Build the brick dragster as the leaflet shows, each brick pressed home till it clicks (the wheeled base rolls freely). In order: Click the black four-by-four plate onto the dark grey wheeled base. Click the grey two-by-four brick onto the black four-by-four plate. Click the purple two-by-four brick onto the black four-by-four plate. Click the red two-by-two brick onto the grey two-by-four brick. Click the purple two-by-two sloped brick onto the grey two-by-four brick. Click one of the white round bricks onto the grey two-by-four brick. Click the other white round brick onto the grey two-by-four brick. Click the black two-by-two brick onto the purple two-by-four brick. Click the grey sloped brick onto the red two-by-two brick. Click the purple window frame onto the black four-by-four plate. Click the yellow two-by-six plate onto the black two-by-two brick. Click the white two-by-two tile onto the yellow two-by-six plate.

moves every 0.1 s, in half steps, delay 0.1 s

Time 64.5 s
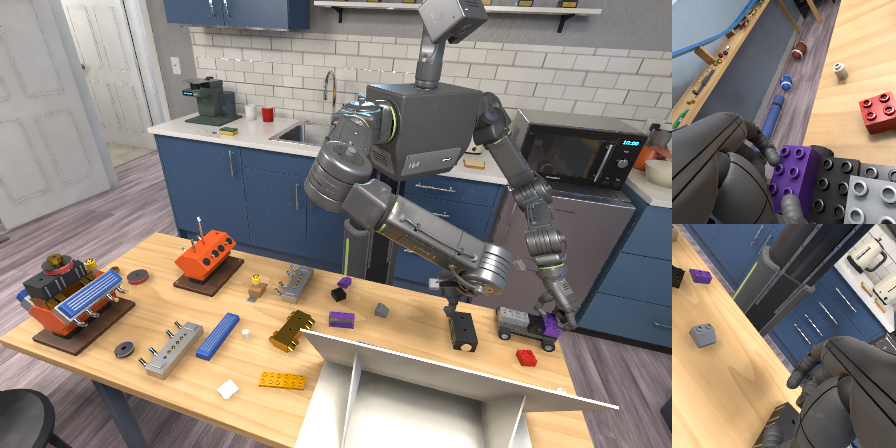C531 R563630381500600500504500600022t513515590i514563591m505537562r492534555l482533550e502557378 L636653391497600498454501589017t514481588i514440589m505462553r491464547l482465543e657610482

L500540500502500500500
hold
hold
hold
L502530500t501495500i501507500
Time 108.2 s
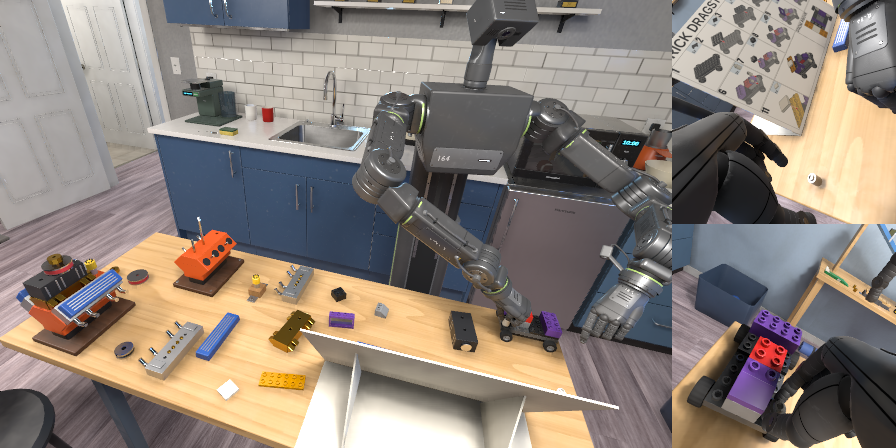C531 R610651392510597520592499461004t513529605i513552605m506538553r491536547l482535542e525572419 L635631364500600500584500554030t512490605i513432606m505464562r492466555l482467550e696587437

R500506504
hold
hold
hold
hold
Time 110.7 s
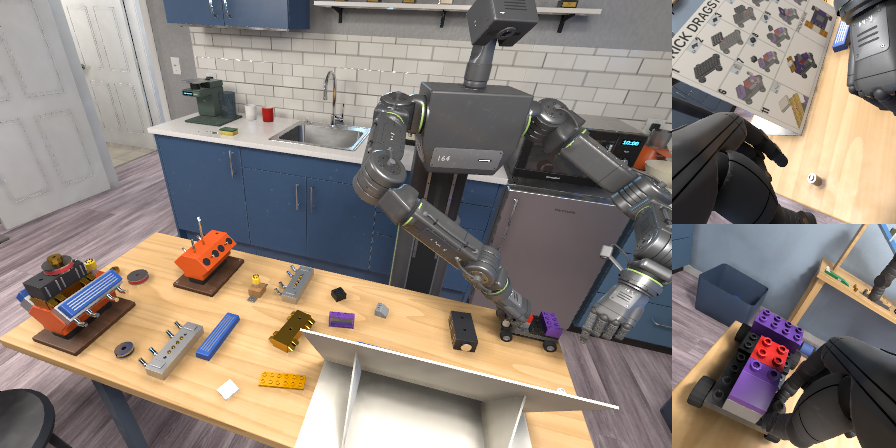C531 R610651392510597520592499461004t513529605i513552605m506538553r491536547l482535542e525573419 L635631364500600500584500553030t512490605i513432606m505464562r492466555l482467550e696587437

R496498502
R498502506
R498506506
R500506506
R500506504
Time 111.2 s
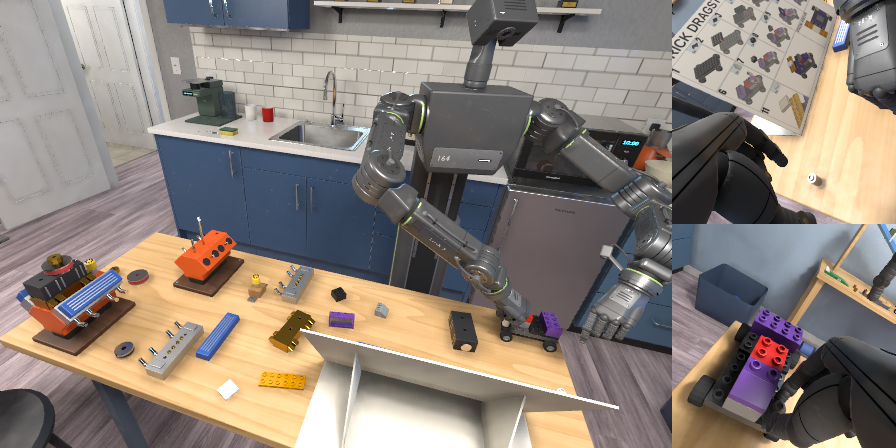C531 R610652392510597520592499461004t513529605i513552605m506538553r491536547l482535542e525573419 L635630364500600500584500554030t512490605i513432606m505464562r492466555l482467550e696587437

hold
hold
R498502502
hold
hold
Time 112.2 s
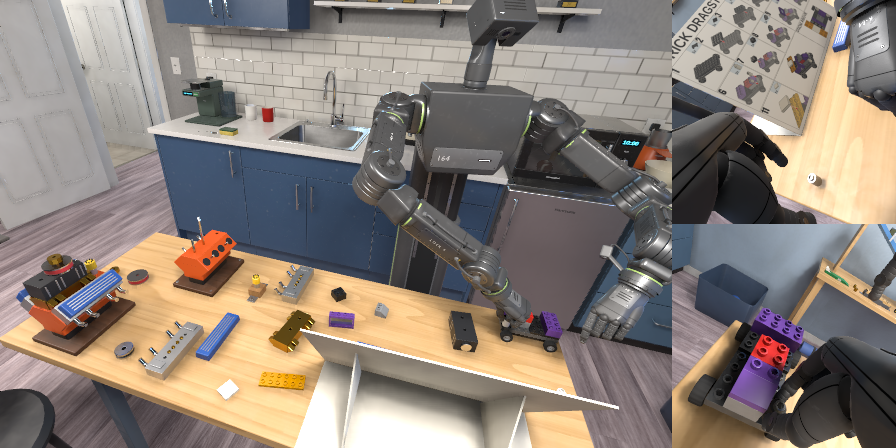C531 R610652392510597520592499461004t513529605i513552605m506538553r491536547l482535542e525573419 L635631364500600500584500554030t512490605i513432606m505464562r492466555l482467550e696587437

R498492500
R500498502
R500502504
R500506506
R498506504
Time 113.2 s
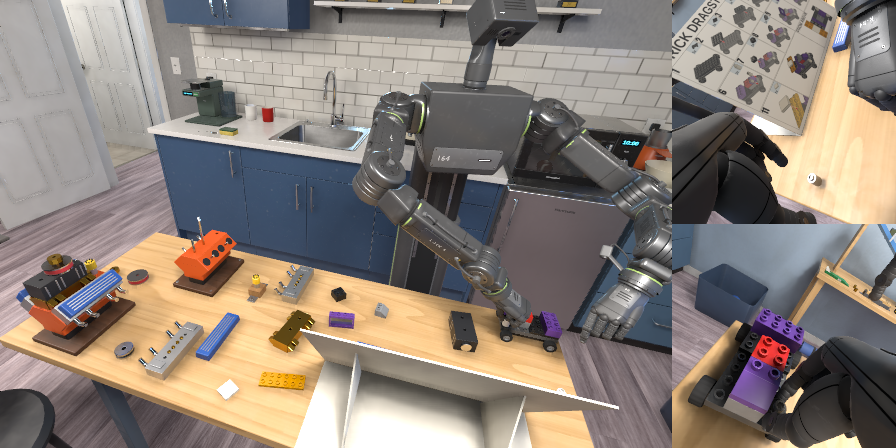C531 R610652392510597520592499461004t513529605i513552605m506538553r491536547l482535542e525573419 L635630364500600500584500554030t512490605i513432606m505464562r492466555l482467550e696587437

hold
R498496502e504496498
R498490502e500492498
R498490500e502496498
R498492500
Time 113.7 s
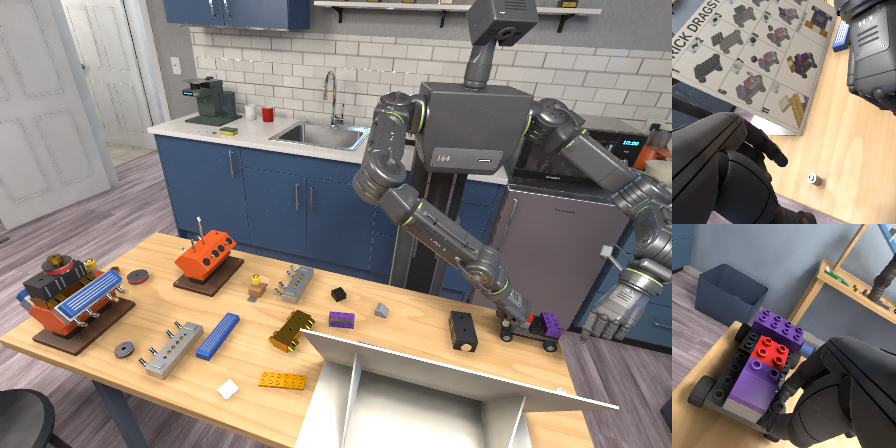C531 R610651392510597520592499461004t513529605i513552605m506538553r491536547l482535542e525572419 L635631364500600500584500554030t512490605i513432606m505464562r492466555l482467550e696587437

R498498502
R498502506
R498506506
R498506506
R498506502
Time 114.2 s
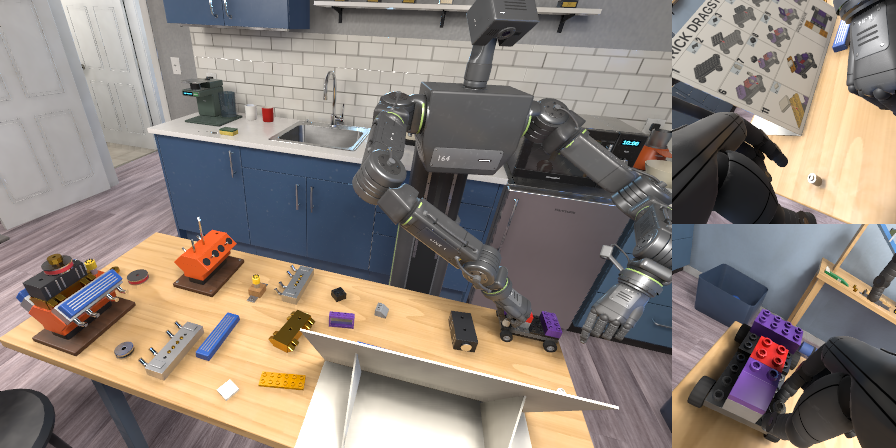C531 R610652392510597520592499461004t513529605i513552605m506538553r491536547l482535542e525573419 L635630364500600500584500554030t512490605i513432606m505464562r492466555l482467550e696587437

R498504502
hold
hold
hold
R498496502
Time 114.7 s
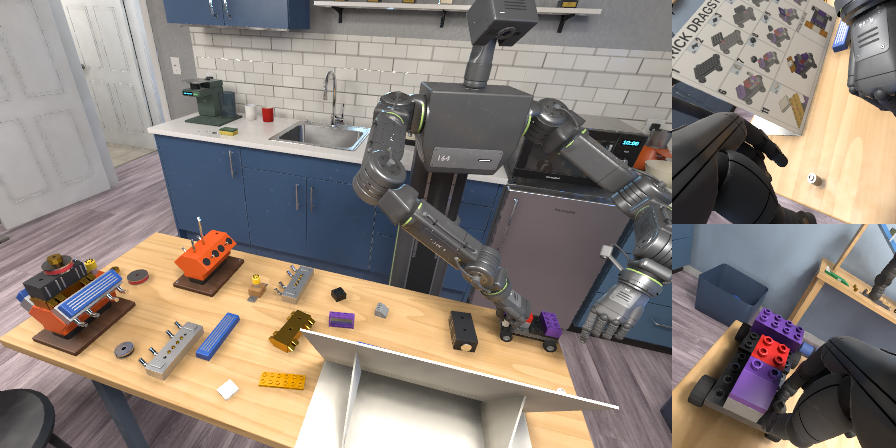C531 R610652392510597520592499461004t513529605i513552605m506538553r491536547l482535542e525573419 L635630364500600500584500554030t512490605i513432606m505464562r492466555l482467550e696587437

R498492502
R496490502
R496492502
R496498504
R498502506
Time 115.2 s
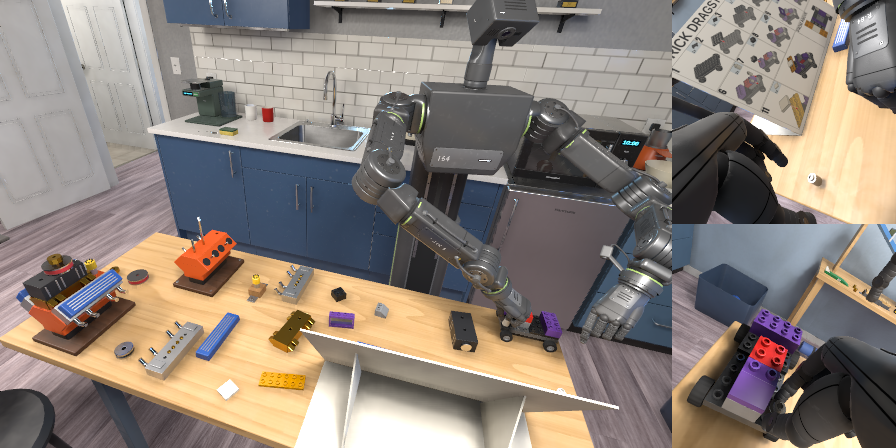C531 R610651392510597520592499461004t513529605i513552605m506538553r491536547l482535542e525572419 L635631364500600500584500553030t512490605i513432606m505464562r492466555l482467550e696587437

R498506506
R500506506
R498506504
hold
hold
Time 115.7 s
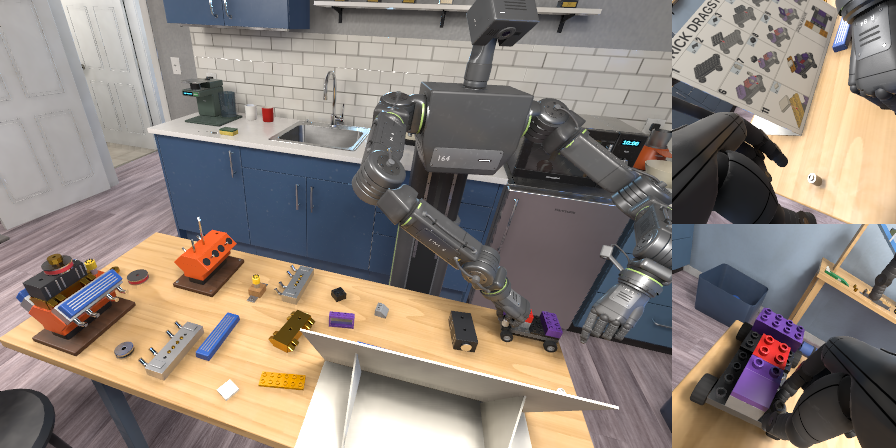C531 R610652393510597520592498461004t513529605i513552605m506538553r491536547l482535542e525573419 L635630364500600500584500554030t512490605i513432606m505464562r492466555l482467550e696587437

R498502502
hold
hold
hold
hold
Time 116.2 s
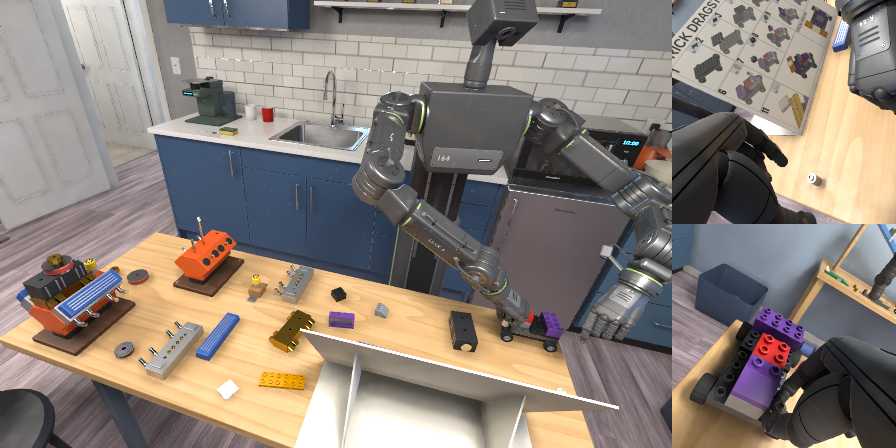C531 R610652392510597520592498461004t513529605i513552605m506538553r491536547l482535542e525573419 L635631364500600500584500554030t512490605i513432606m505464562r492466555l482467550e696587437

hold
R498500504
R498496504
hold
hold
R502498502
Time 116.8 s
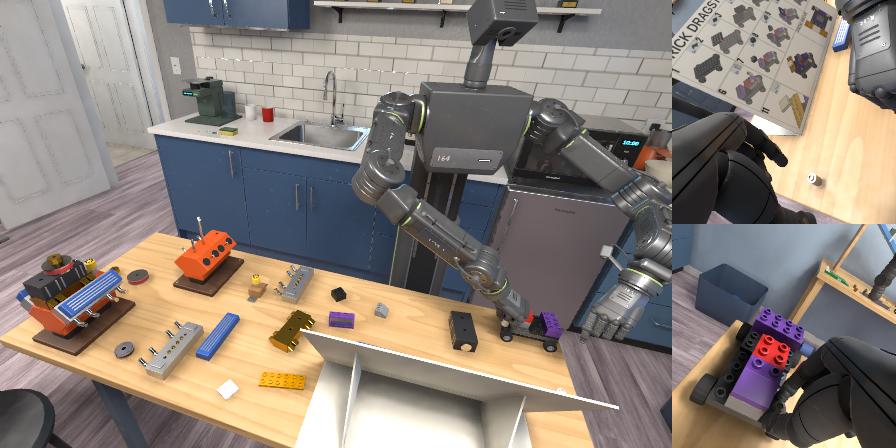C531 R609652393510597520592499461004t513529605i513552605m506538553r491536547l482535542e525573419 L635631364500600500584500553030t512490605i513432606m505464562r492466555l482467550e696587437

hold
R502498502
hold
R500498502
hold
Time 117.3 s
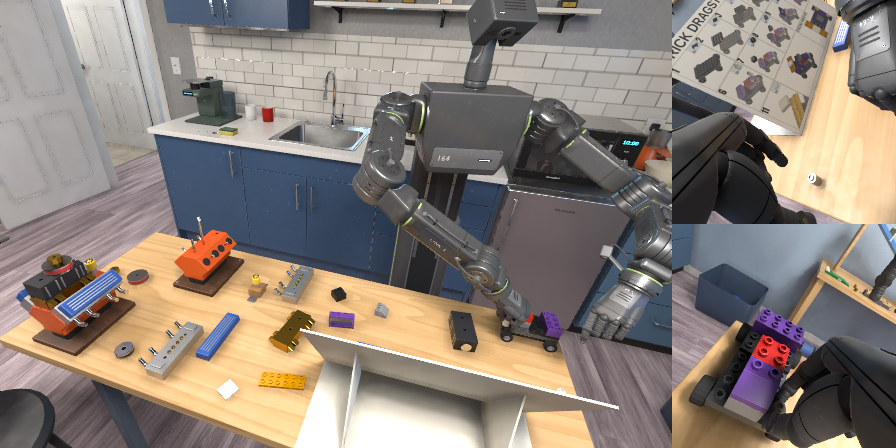C531 R610652392510597520592499461004t513529605i513552605m506538553r491536547l482535542e525573419 L635630364500600500584500554030t512490605i513432606m505464562r492466555l482467550e696587437

hold
hold
hold
hold
R500498502
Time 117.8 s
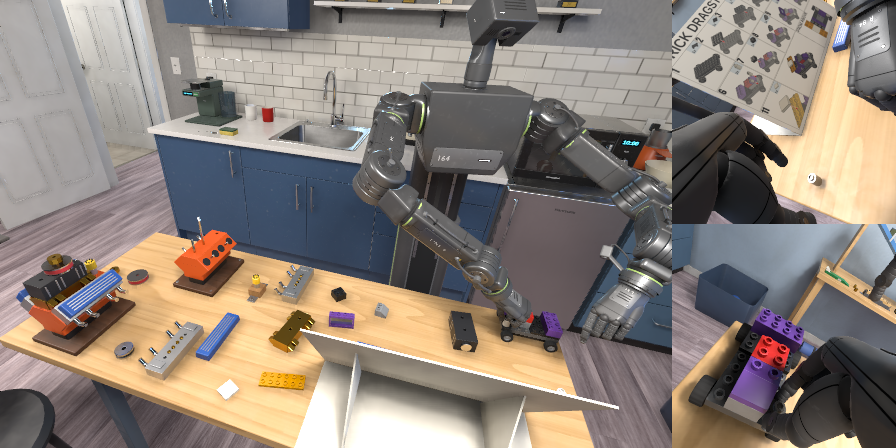C531 R610652392510597520592499461004t513529605i513552605m506538553r491536547l482535542e525573419 L635631364500600500584500554030t512490605i513432606m505464562r492466555l482467550e696587437

hold
hold
hold
hold
R500498502
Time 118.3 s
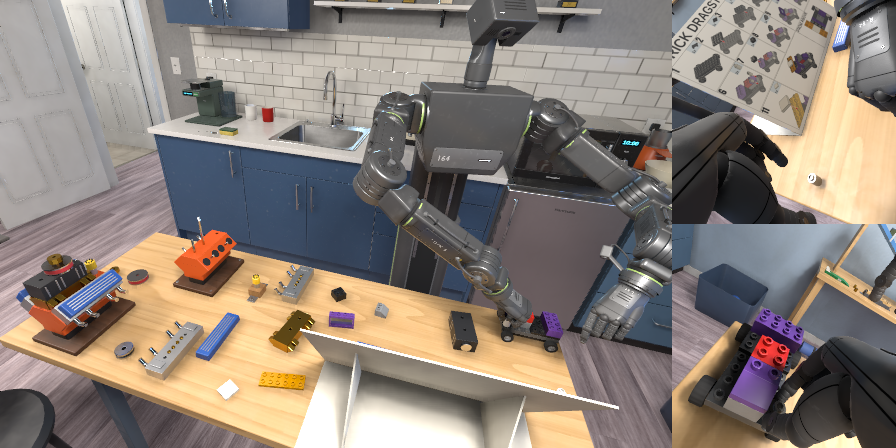C531 R610652392510597520592499461004t513529605i513552605m506538553r491536547l482535542e525573419 L635631364500600500584500554030t512490605i513432606m505464562r492466555l482467550e696587437

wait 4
R500498502
hold
hold
Rt501513495i502489496
hold
hold
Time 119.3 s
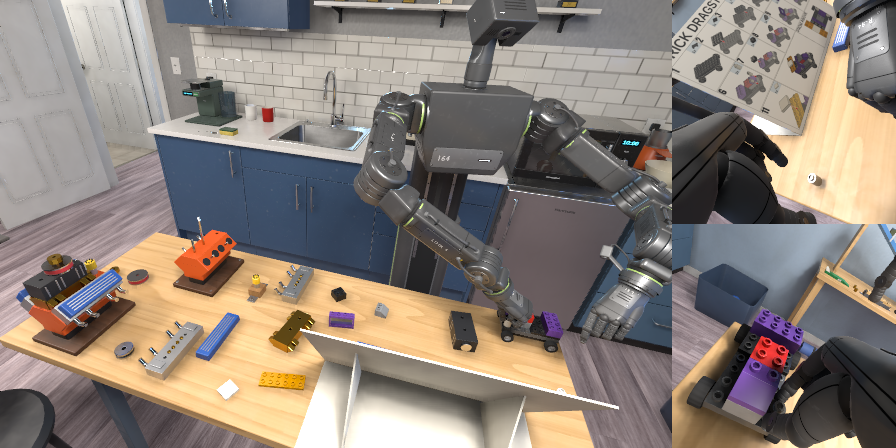C531 R611652392510597520592499461004t513529605i513552605m506538553r491536547l482535542e526573419 L635631364500600500584500554030t512490605i513432606m505464562r492466555l482467550e696587437

R496500502
hold
Rt501512496i502488496
hold
hold
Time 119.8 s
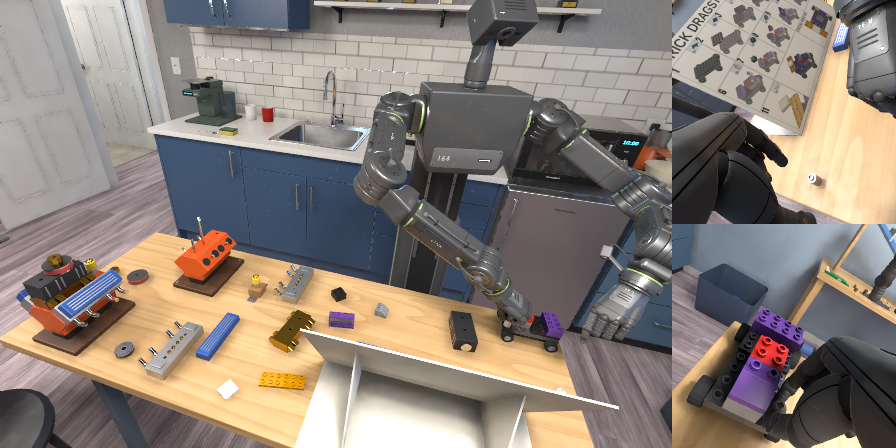C531 R610652392510597520592499461003t513529604i513552605m506538553r491536547l482535542e526573419 L635631364500600500584500554030t512490605i513432606m505464562r492466555l482467550e696587437

R498496504
hold
hold
R496498504
hold
hold
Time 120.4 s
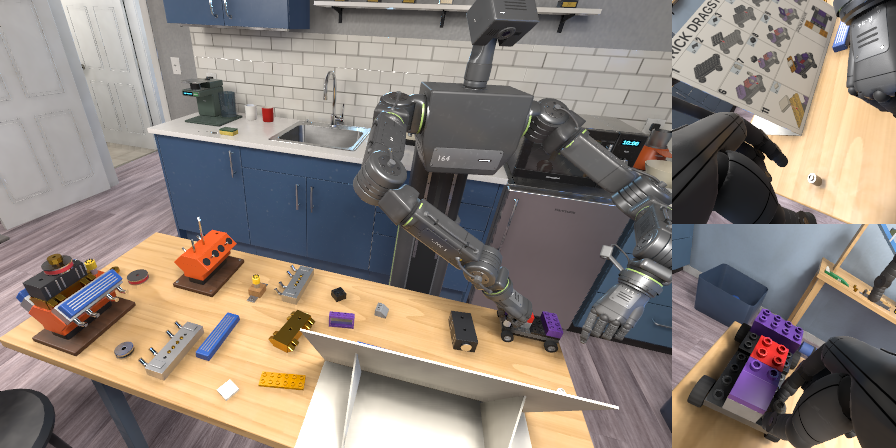C531 R610652392510597520592499461003t513529604i513552605m506538553r491536547l482535542e525573419 L635631364500600500584500554030t512490605i513432606m505464562r492466555l482467550e696587437

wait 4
R500498504
Re506498498
hold
hold
hold
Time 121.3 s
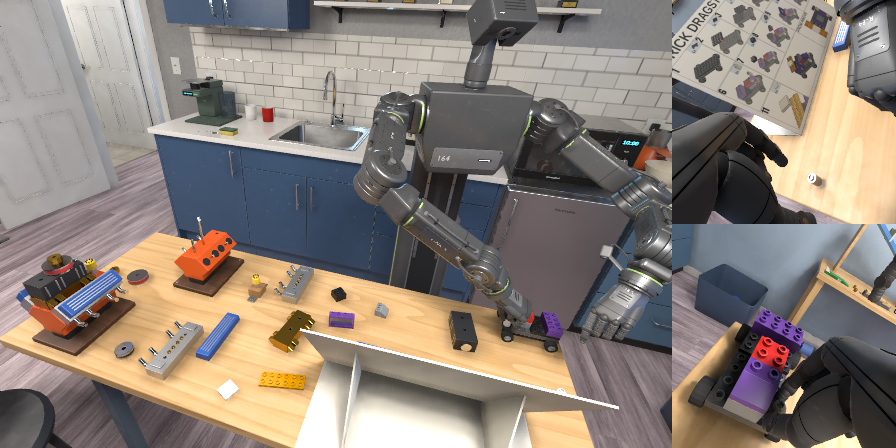C531 R610652392510597520592499461003t513529604i513552605m506538553r491536547l482535542e526572419 L635631364500600500584500554030t512490605i513432606m505464562r492466555l482467550e696587437

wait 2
R496498504
hold
R496500504
R498502502
hold
R498502504
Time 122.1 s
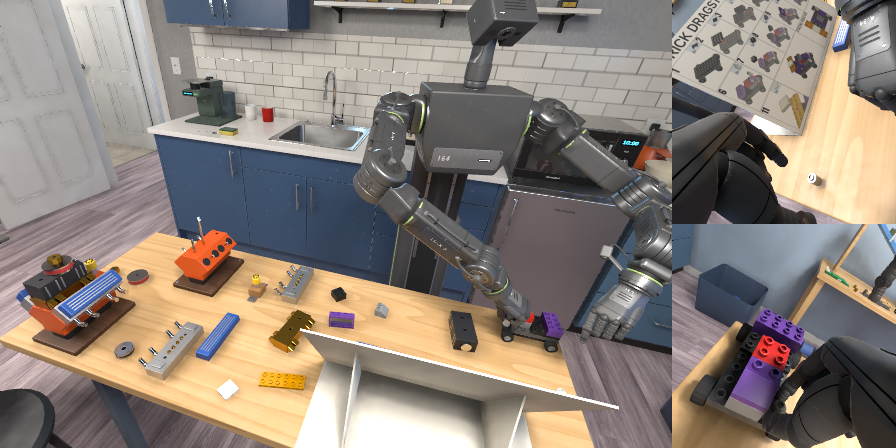C531 R610652392510597520592499461003t513529604i513552605m506538553r491536547l482535542e526573419 L635631364500600500584500554030t512490605i513432606m505464562r492466555l482467550e696587437

R498502504
hold
hold
hold
R500502504
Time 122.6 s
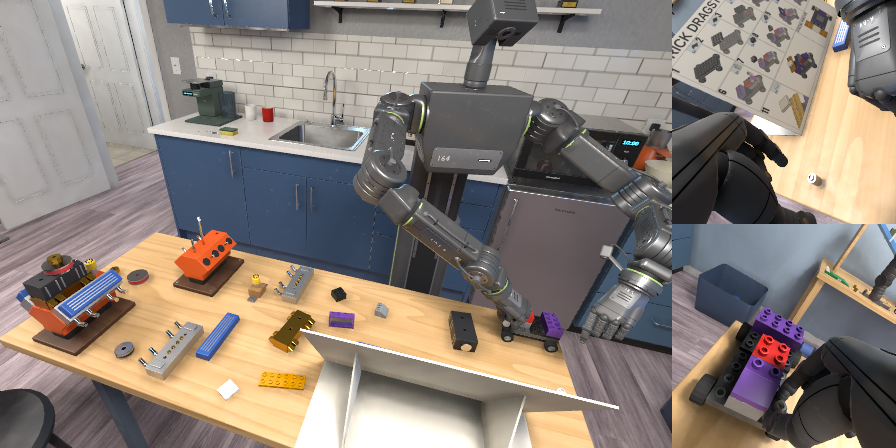C531 R610652392510597520592499461003t513529604i513552605m506538553r491536547l482535542e525573419 L635631364500600500584500554030t512490605i513432606m505464562r492466555l482467550e696587437

R500502506
hold
hold
hold
hold
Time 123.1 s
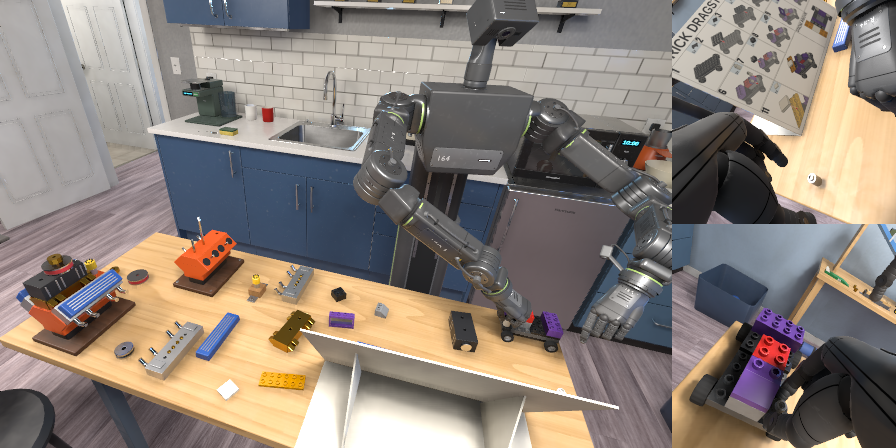C531 R610652392510597520592499461003t512529604i513552605m506538553r491536547l482535542e526573419 L634631364500600500584500554030t512490605i513432606m505464562r492466555l482467550e696587437

hold
hold
R498498504t502511497
hold
R498498506
hold
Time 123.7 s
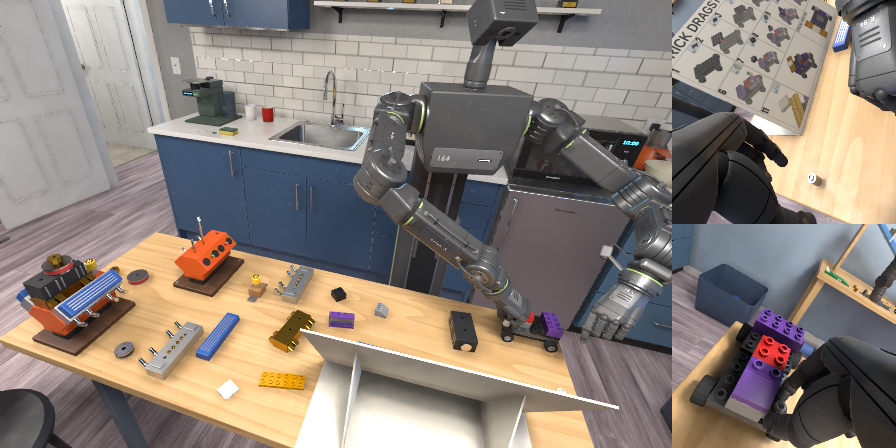C531 R610652393510597520592499461004t513529605i513552605m506538553r491536547l482535542e526572419 L635631364500600500584500554030t512490605i513432606m505464562r492466555l482467550e696587437

R500500504
R500500502
R500502502
R498502502
hold
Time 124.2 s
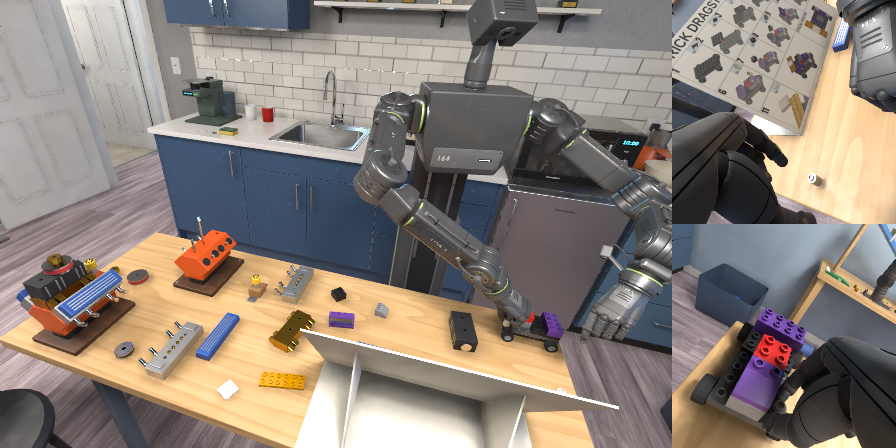C531 R610652393510597520592499461004t513529605i513552605m506538553r491536547l482535542e526573419 L635630364500600500584500554030t512490605i513432606m505464562r492466555l482467550e696587437

hold
hold
R498502502
Rt502512496
hold
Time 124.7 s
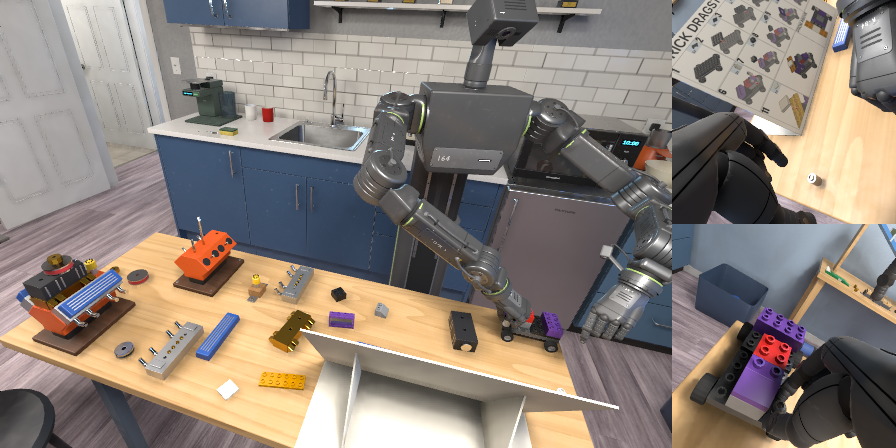C531 R610652393510597520592499461004t513529605i513552605m506538553r491536547l482535542e526573419 L635630364500600500584500554030t512490605i513432606m505464562r492466555l482467550e696587437

R498500502
hold
hold
R498504502
R498506502t502513496i501487496
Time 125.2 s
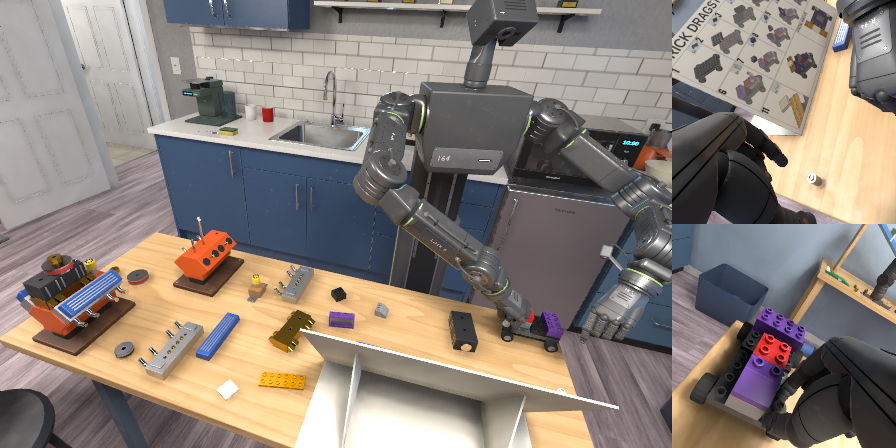C531 R610652393510597520592499461003t513529605i513552605m506538553r491536547l482535542e526573419 L635631364500600500584500554030t512490605i513432606m505464562r492466555l482467550e696587437

R498508502
hold
R498506502
hold
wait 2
R498502502
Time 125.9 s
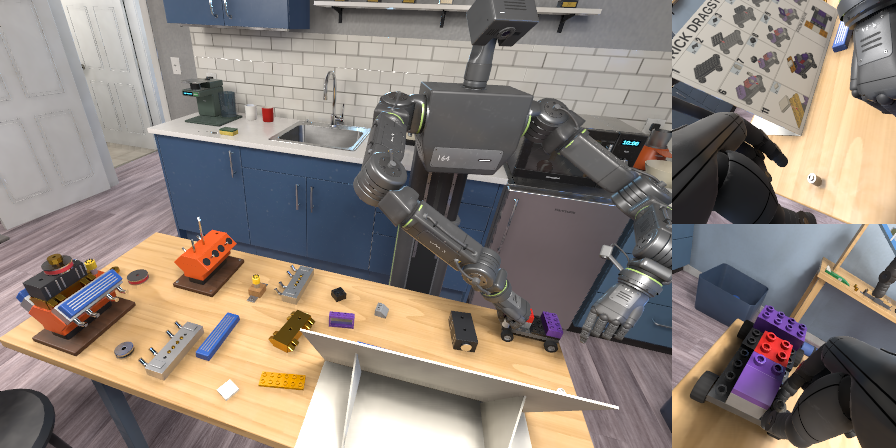C531 R610653393510597520592499461003t514529605i513552605m506538553r491536547l482535542e526574419 L635631364500600500584500554030t512490605i513432606m505464562r492466555l482467550e696587437

R498500502
R498498502
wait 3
R498498502t500507498i501493498 Lt500499500i500501500
R498496502t500501500i500499500 Lt501487498i501513498m500500499r500500499l500500499
R498494502t500499500i500501500 Lt500498500i500502500m500500501r499500500l500501500
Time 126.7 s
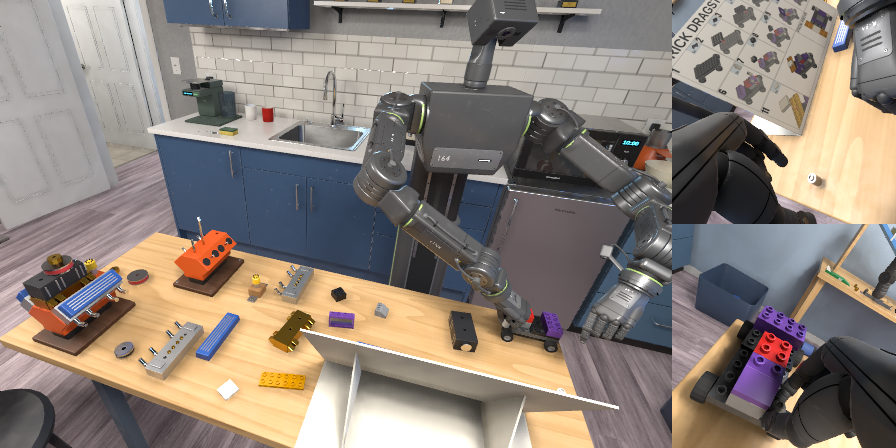C531 R610653393510597520592499461004t514529605i513553605m506538553r491536547l482535542e526574419 L635630364500600500584500554026t513488605i513434605m505464562r492466555l482467550e696587437

R498492502t500498500i500502500 L498500500t501488498i501512498m500500499r500500499l500500499
R498486502t500498500i500502500 L492512495498494498500t500504500i500495500m500500501r500500501l500500501
R500480504t500497500i500503500 L483526487496488494500i500496500
R500470504t500491500i500507500m500499504r500498502l500499502 L472544478491478491500
R496462502t499492500i500505500m500500505r500497503l500498504 L464560469487470487500
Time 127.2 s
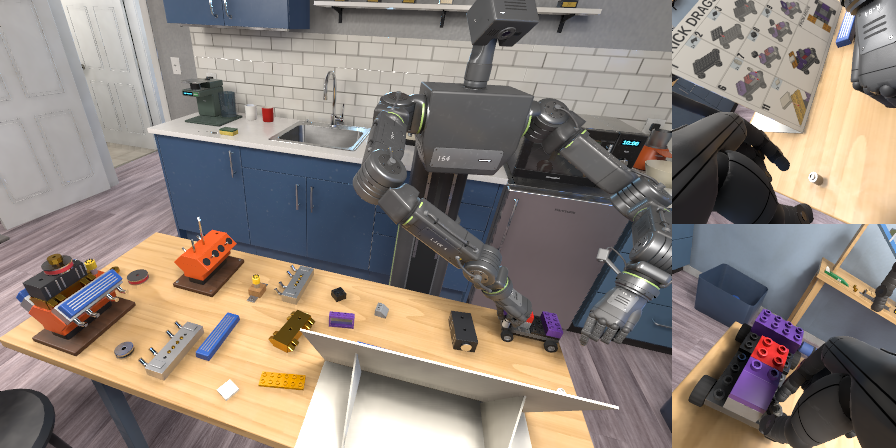C531 R610650393510597520592499461011t514524605i513557605m506537553r491536547l482535543e525572419 L633634362502600499582499558024t513486604i513435605m505464563r492466556l482467551e694589436

R480456496500506502500m500500505r500499505l500499503e480460498 L457572461485462485500
R457456489498514504500m500500505r500500503l501499505e470446498 L453580457481458483500l500500499
R428452477496526506500m500500504r500500502e462422499 L455576459481460485500
R403450469495534510500m500499504r500500502e446414508 L459568467483466487500
R387446462495542512500m500500502e431424519 L470552476485476491500
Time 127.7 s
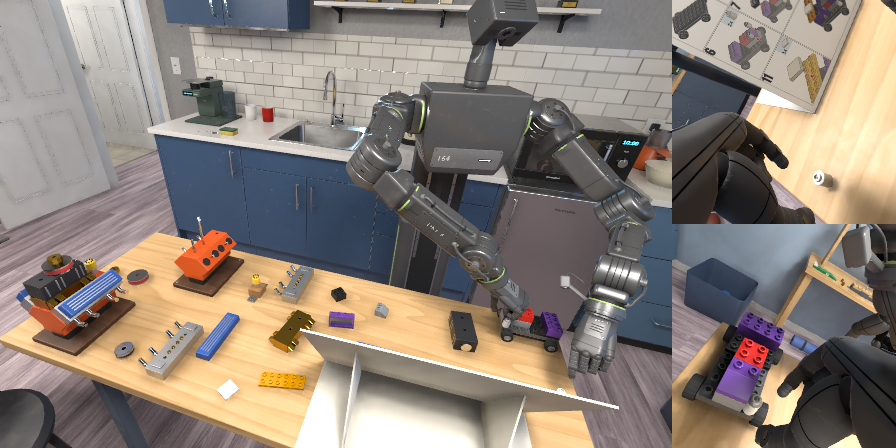C531 R601642389509598517587501451018t513518605i513560605m506537561r491534552l482533549e519560418 L626648354513599491565499576025t513487604i513434605m505464563r492466556l482467550e682596433

R379444461493546513500r500500502l500500501e420440530 L481536485489484493500
R373444460493548513500m500500501r500500502l500500501 L489522493
R372444458491550511500
R372444458491550511500
R372444456491550511500r500500501
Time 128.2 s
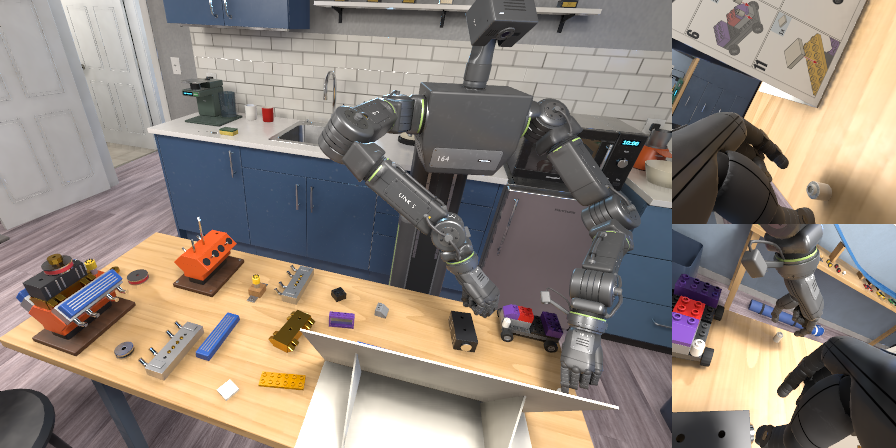C531 R577632380506599510568504426018t513518605i513560605m506536562r491534555l482533550e502550426 L623653352517598488559500581025t513487604i513434605m505464563r492466556l482467550e677599433

R370444456491550511500e432470551
R372446458491548511500e442470549
R381450459491546509500
R393454464490542507500
R414462470492534507500
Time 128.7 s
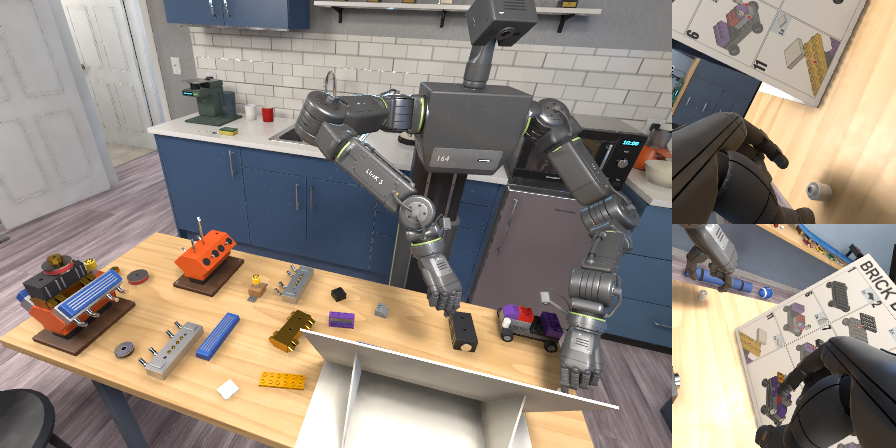C531 R553622371502600503541502409018t513518605i513560605m506536562r491534555l482533550e490545436 L623653352517598487559500581025t513487604i513434605m505464563r492466556l482467550e677599433

R434470479494526504500
R457482487
R478490496498508502500
hold
hold
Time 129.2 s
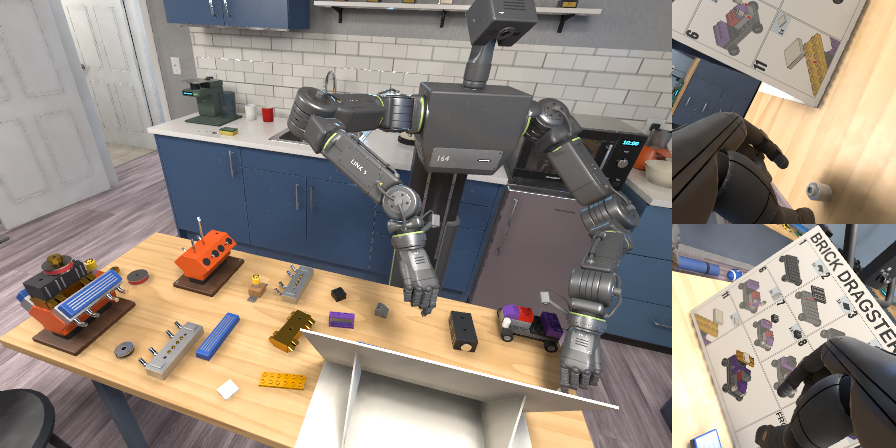C531 R544618368500600500530500405018t513518605i513560605m506536562r491534555l482533550e487544439 L623653351517598487559500581025t513487604i513434605m505464563r492466556l482467550e677599433

hold
hold
hold
R504500502
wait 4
L500510504t500497500i500502500
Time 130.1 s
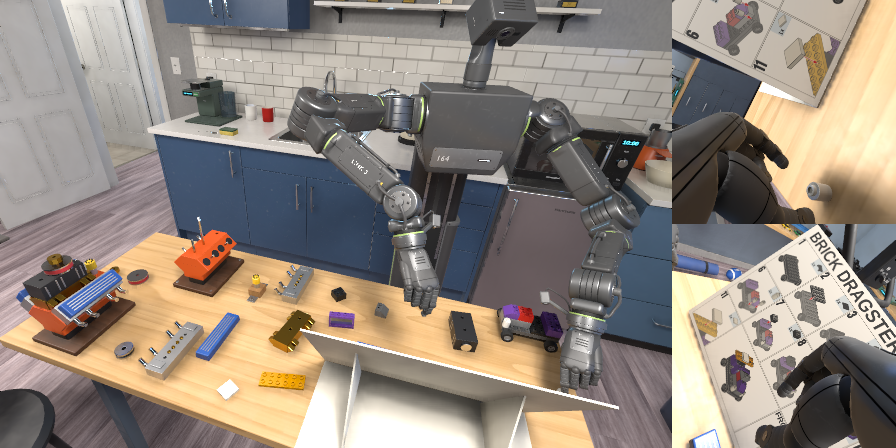C531 R545618368500600500530500405018t513518605i513560605m506536562r491534555l482533550e487545439 L623653351517598487559500581025t513487604i513434605m505464563r492466556l482467550e677599433

L502522504t500495500i500505500
L502534504
L502538504t500496500i500504500
L500532502t500497500i500504500
L502524502t500497500i500504500
